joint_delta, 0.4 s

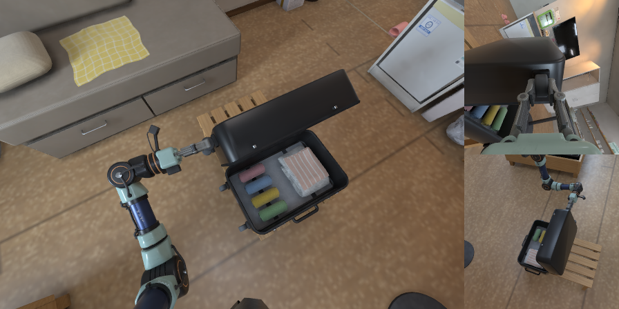R joints -73 3 107 -89 -92 -1, 323 265 711, 95 -32 -2, -9 -31 95, 21. Torso joints 34. Base. Camera 237 42 1210, 24 27 -93, 75 -66 0

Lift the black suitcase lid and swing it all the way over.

R500552406512598390479 B500500500
